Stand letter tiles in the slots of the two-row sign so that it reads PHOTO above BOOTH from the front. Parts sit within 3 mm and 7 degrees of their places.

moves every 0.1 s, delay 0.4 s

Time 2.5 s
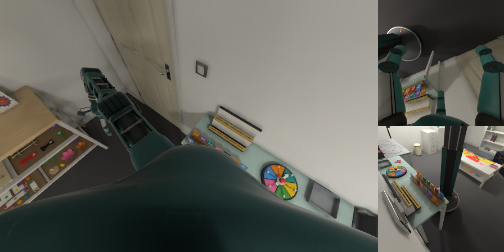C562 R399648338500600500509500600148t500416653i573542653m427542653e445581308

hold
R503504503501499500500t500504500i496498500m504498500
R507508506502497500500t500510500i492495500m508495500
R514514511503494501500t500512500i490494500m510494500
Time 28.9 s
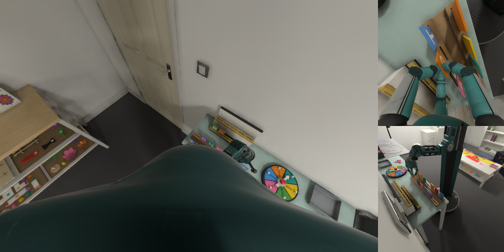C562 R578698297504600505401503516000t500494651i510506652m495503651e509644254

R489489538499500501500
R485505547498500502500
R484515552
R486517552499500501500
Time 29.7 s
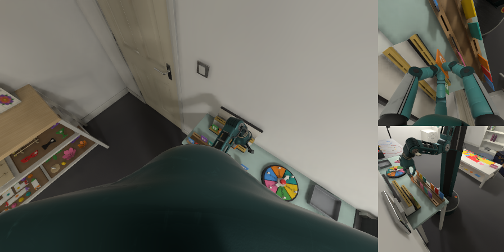C562 R570688323502600501401502516000t500494651i510506652m495503651e516640270

R507509517
R506506509
R503504504
R501504501
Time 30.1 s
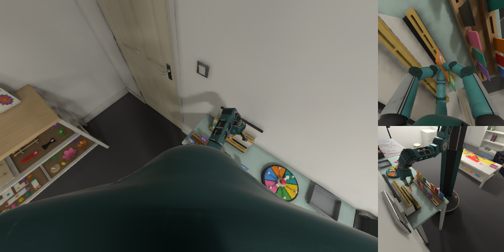C562 R570694338501600500401501516000t500494651i510506652m495503651e520635281

R500503500
hold
hold
R500500500
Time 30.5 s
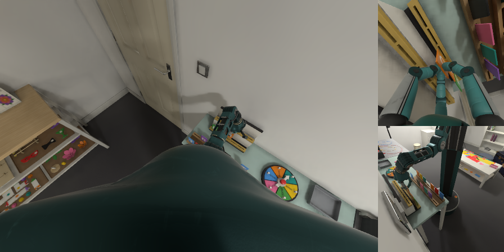C562 R572697342501600501401501516000t500494651i510506652m495503651e523632286

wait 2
R500506500500501501500
R500512500
R500513500
R500510499
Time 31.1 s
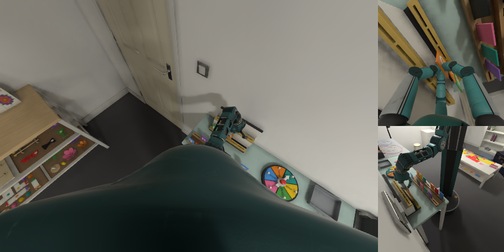C562 R572697341501600501401501516000t500494651i510506652m495503651e523632286

R500507499
R500506500
R500507500
R500507500
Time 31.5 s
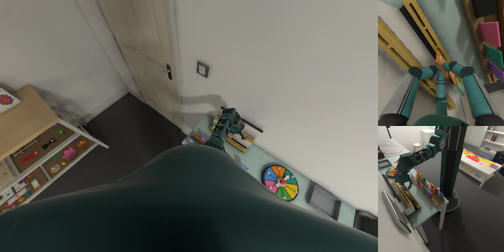C562 R572702341500600501401500517000t500494651i510506652m495503651e523631287

R500507500
R500505500
hold
hold
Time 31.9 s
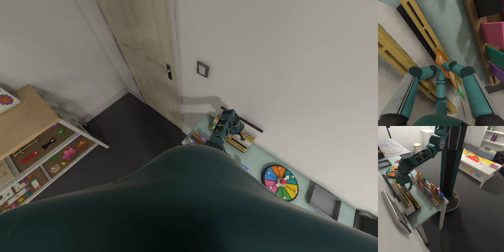C562 R572705341500600501401500517000t500494651i510506652m495503651e524631288

hold
Rt500524483i466480470m530483472
Rt500511492i479488485m517490486
Rt500496500i497498497m499501498
Rt500491502i504502500m492505501
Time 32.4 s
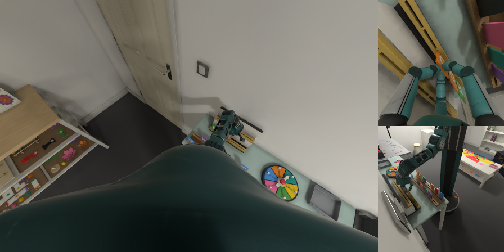C562 R572706341500600501401500517000t500494651i510506652m495503651e524631288

Rt500491502i504502500m491505502
Rt500492502i503502500m491505502
Rt500497500m496502501
Rm499500500
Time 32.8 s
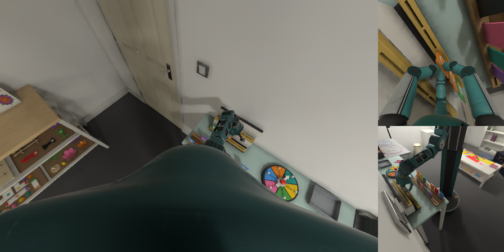C562 R572706341500600501401500517005t500490651i511507652m492504651e524631288

R500498501t500501500i499500500m501499500
R500492501
R500486501t500497500i503502500m498501500
R501481499m497502500
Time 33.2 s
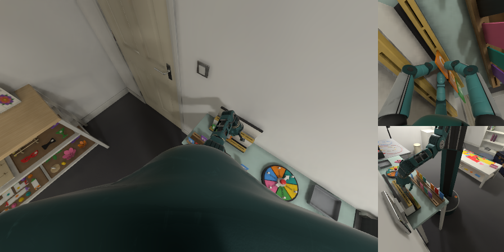C562 R572706341500600501401500517017t500483652i514508652m485509653e524631288

R503481493
R507486481
R511492468
R514496459501500500500
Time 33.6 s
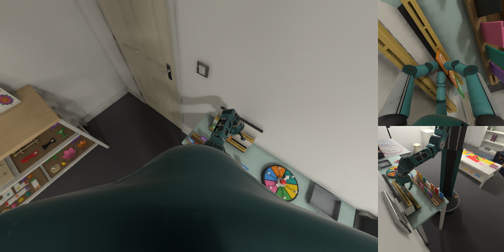C562 R573702342500600501401500517018t500482652i515509652m485509652e523631288

R515499453501500499500
R515501451501499498500
R515501450
R516501450501500499500
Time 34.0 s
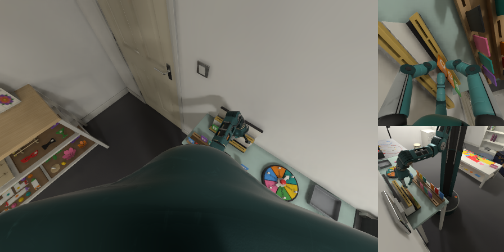C562 R577697330500600502401500517023t500481652i517510652m483510653e522636277

R516502452501500499500
R515502454501500498500
R513501459
R510500466
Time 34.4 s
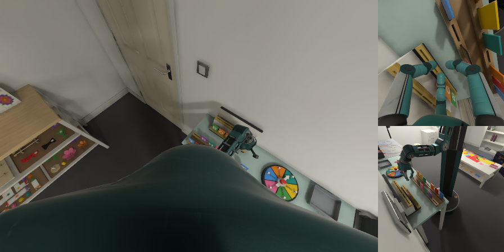C562 R582697312502600503401501516023t500480652i517510652m483510653e519641267

R508500476
R505501485
R503502492
R501503497
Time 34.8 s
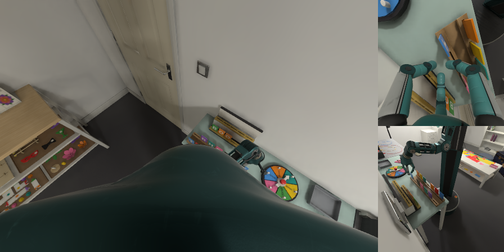C562 R588697293503600505401503516023t500480652i517510652m483510653e515643257

R500503499
R500503500
hold
hold
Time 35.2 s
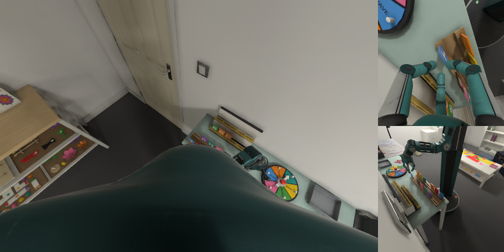C562 R590698287504600505401503516023t500480652i517510652m483510653e514644254

hold
R500504500
R500508500
R499514500
R500518500
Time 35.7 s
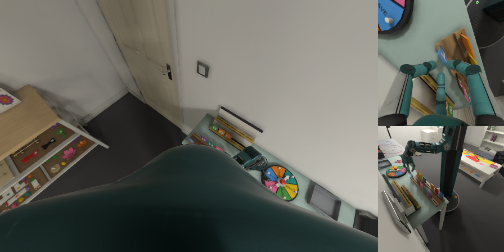C562 R590699287504600504401503516023t500480652i517510652m483510653e514644254

R500517500
R500511500
R500505500
hold
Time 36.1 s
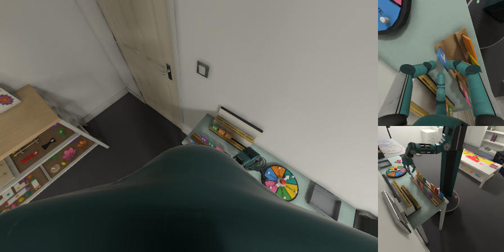C562 R590704287504600504401503516023t500480652i517510652m483510653e514644254

hold
R499500500t500503500i498499500m503499500
Rt500505500i496498500m504497500
hold
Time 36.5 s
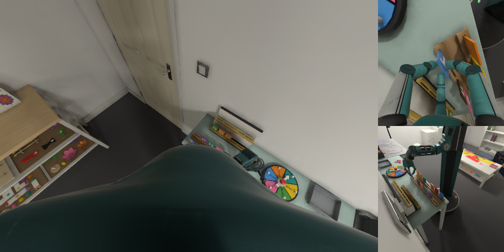C562 R590707287504600504401503516023t500480652i517510652m483510653e514644255

Rt500505500i496497500m505497500
Rt500505500i496497500m505497500
Rt500505500i496497500m505497500
Rt500505500i495497500m505497500
Rt500501500i499500500m505497500
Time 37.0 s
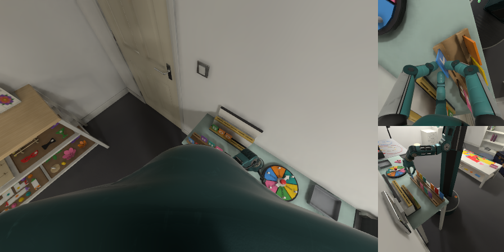C562 R590707287504600504401503516014t500486652i514508653m487508653e514644254

R500499500t500499500m506497499
R500495500t500512494i484491490m515491490
R500489500t500523486i470483478m527485477
R500480502t500530479i462478465m534480465
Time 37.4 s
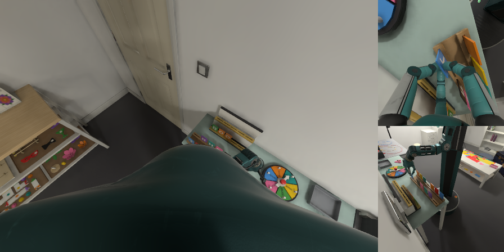C562 R590707287504600504401503516006t500490653i511506654m491505653e514644254

R498475507m533481466
R493478520t500527480i464479466
R489484533499500501500
R486490543
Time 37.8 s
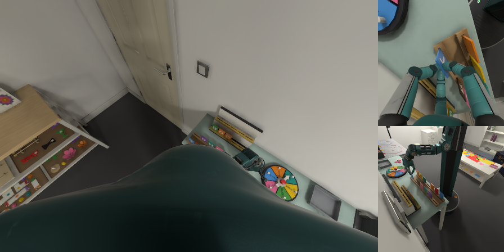C562 R590703287504600504401503516000t500494651i510506652m495503652e513644254

R484494548498500502500
R484497550
R487498550499500501500
R493500546499500501500
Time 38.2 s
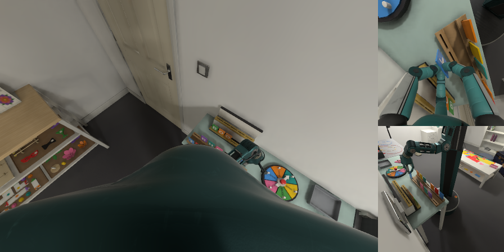C562 R587696297504600504401503516000t500494651i510506652m495503651e515643257

R499501541
R504501533500500501500
R507502525
R507502516
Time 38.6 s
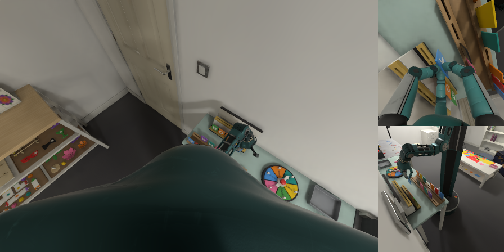C562 R581695320502600501401502516000t500494651i510506652m495503651e521639271

R505502509
R503503504
R501503501
R500503499
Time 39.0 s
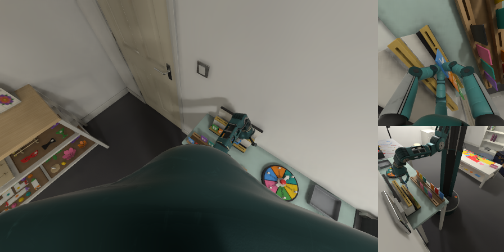C562 R583696331501600501401501516000t500494651i510506652m495503651e526634281

hold
R500501500
hold
hold
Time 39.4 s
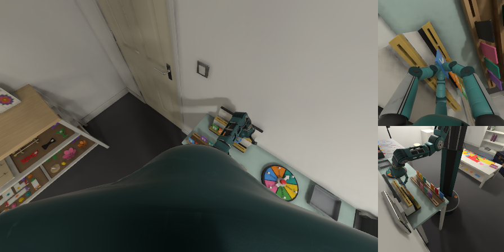C562 R584697332501600501401501516000t500494651i510506652m495503651e527633282

R499506500499501500500
R499512500499502499500
R499513500
R499510500
R500507501
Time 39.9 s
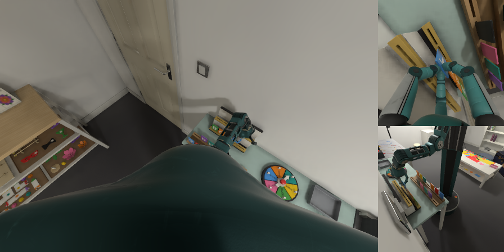C562 R584697332501600501401501516000t500494651i510506652m495503651e527633282

R500506500
R500506500
R500507500
R500506500
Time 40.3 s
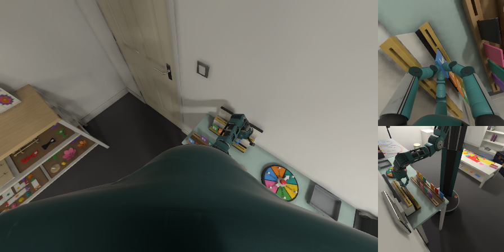C562 R583702332502600500402502518000t500494651i510506652m495503651e527632283

R500505500
R500503500
hold
hold
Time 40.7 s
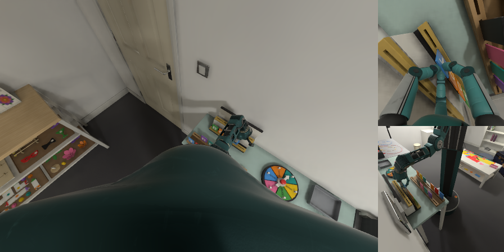C562 R583705332502600500402502518000t500494651i510506652m495503651e527632284

Rt500526481i464479467m532481468
Rt500518487i472484477m524486478
Rt500503496i489494492m507496493
Rt500492501i502501499m493504500
Rt500491502i504502500m491505501
Rt500492503i504502501m490505503
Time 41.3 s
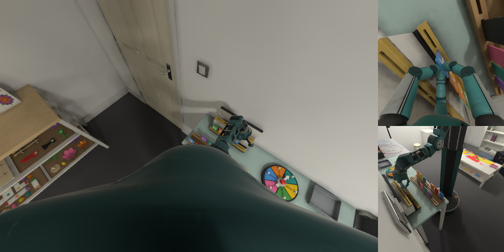C562 R583706332502600500402502518000t500494651i510506652m495503651e528632284

R500499500t500495502m493504502
R500494500t500499501i501501501m498501501
R500489500t500497500i502501500m498501500
R500483500t500497500i503502500
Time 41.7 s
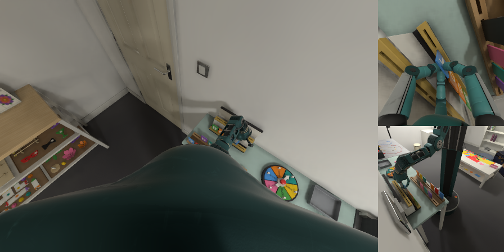C562 R583706332502600500402502518011t500486652i513507652m489506651e528632284

R498480498
R491483489
R483489477
R475495467501499500500
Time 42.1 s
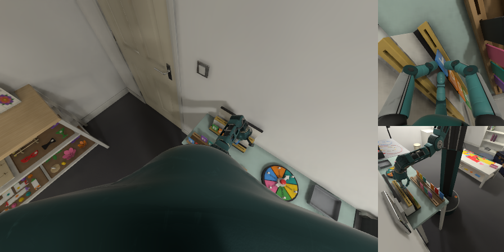C562 R583704332502600500402502518018t500483653i515508653m485509653e527632283

R471499460502499499500
R468501457
R467502456501500499500
R468502458502499500500
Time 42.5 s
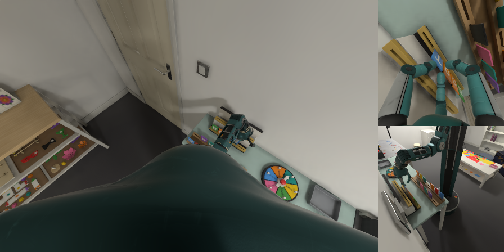C562 R580697328502600500402502518022t500481653i517510653m483510653e523636277

R471503461
R476502467501500500500
R481502474
R487501483
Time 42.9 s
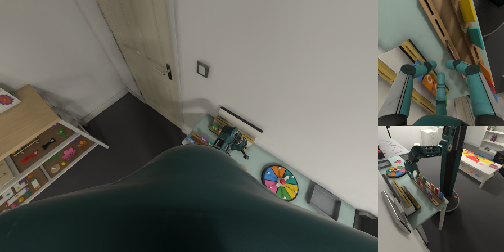C562 R565697309504600503401503517022t500481653i517510653m483510653e506645254

R492501490
R496502496
R499504499
R500504500
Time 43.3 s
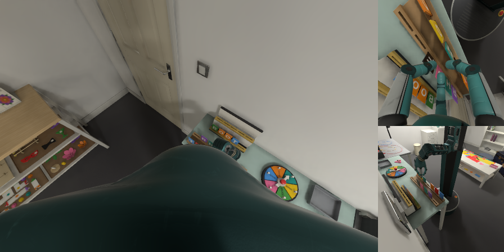C562 R557697297504600505401503516022t500481653i517510653m483510653e498645244

hold
R500501500
hold
hold
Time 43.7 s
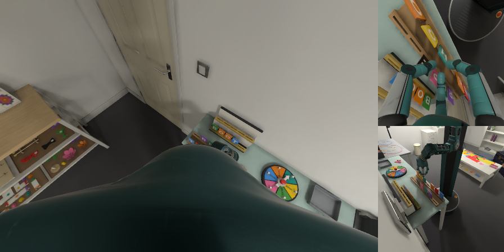C562 R554698294504600505401503516022t500481653i517510653m483510653e496645241

hold
R500504500
R500508499
R500514499
R500518500
R499516500500499500500
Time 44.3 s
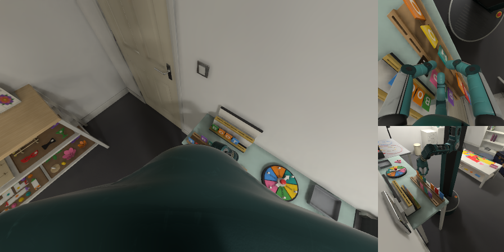C562 R554699294504600505401503516022t500481653i517510653m483510653e496645241

R500510500
R500505500
R500502500
hold
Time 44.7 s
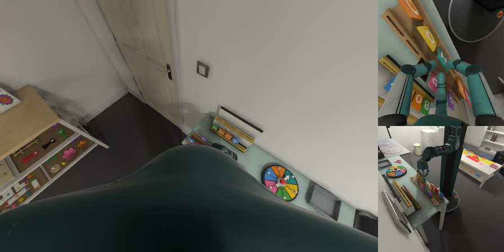C562 R554705294503600505401503516022t500481653i517510653m483510653e496645241

Rt500504500i497498500m503498500
Rt500506500i495497500m505497500
Rt500506500
Rt500506500i495497500m505497500
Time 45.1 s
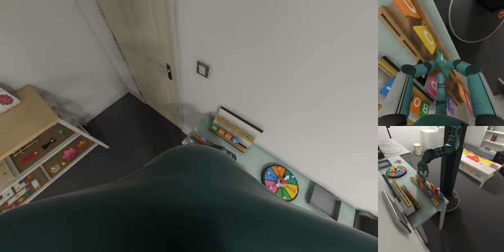C562 R554707294504600505401503516022t500481653i517510653m483510653e496645241

Rt500506500i495497500m505497500
Rt500506500i495497500m505497500
R500499500t500502499i499499499m505497499
R500494500t500503499i497498499m502499499
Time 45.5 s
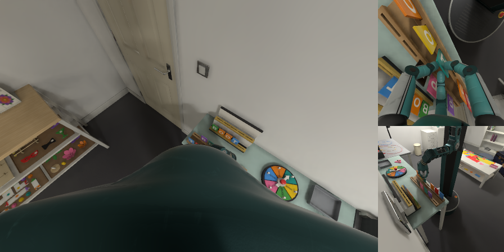C562 R554707294504600505401503516012t500486653i513508653m488507653e496645241

R500488500t500514492i482490488m515491489
R501478500t500524485i469482476m527484478
R503468502t500530478i461478464m535480467
R508462508t500528479
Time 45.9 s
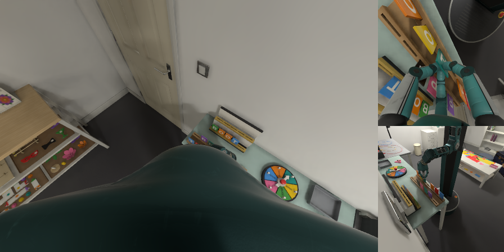C562 R554706294504600505401503516005t500491653i512507654m492505653e496645241

R515461515499501501500t500528479i463479466m533481468
R527467521498501501500
R536476524498500501500
R543490525
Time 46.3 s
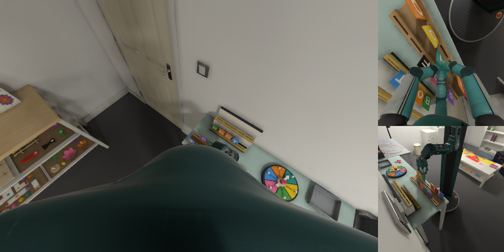C562 R555696295504600505401503516000t500494651i510506652m494503651e496645241

R545501525499500501500
R544511524
R541516525499500500500
R535519525499500500500
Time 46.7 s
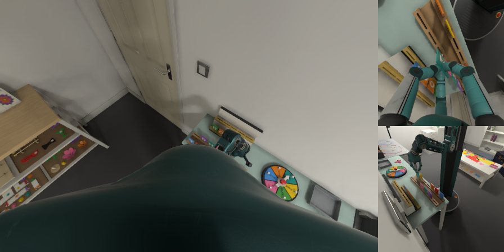C562 R570684304502600503401502516000t500494651i510506652m495503651e509644257

R529518525
R522515521500500500500
R516512517
R510508512
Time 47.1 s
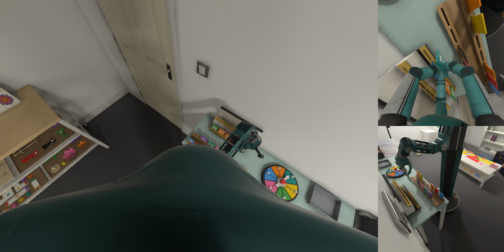C562 R587690315501600501401500516000t500494651i510506652m495503651e523639270

R505505507
R502504504
R501504501
R500504500
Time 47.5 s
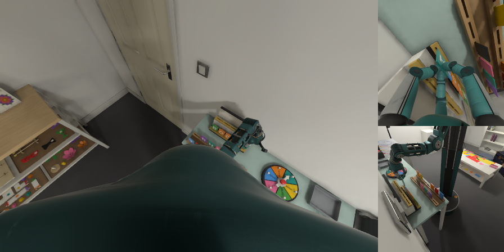C562 R594695322500600500401500516000t500494651i510506652m495503651e531633277

hold
hold
hold
R499507500
